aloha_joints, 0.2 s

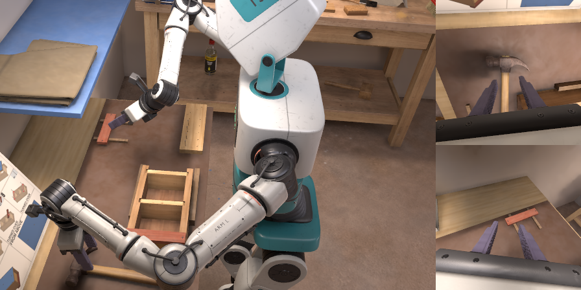R joints 117 21 -119 119 -114 87 129, 509 -153 1006, 62 -33 -71, -50 -87 -3, 52. L joints 71 49 -63 82 85 -103 35, 498 307 928, -11 -12 -99, 9 -99 11, 55. Torso joints 370. Base. Camera 195 1024 1974, 0 -75 -66, -100 -5 6
[1.244, 0.855, -1.098, 1.428, 1.491, -1.794, 0.616, 0.43, 2.044, 0.366, -2.072, 2.072, -1.993, 1.524, 2.253, 0.41, 0.370, 0.000, 0.000, 0.000]

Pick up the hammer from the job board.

[1.241, 0.869, -1.121, 1.513, 1.407, -1.759, 0.565, 0.43, 2.044, 0.366, -2.072, 2.072, -1.994, 1.523, 2.253, 0.41, 0.370, 0.000, 0.000, 0.000]
